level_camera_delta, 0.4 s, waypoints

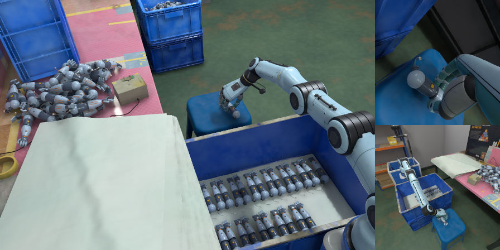R 130 1157 1348, -10 96 25, -93 0 -38, 30, tips 18 31 148, 25 79 149, 4 79 149, -15 72 145, -33 75 130. Camera 1654, -5 68 73, 100 8 0

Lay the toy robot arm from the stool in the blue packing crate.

R544368436500551500485t501519495i500487496m500494498r500498499l500500500
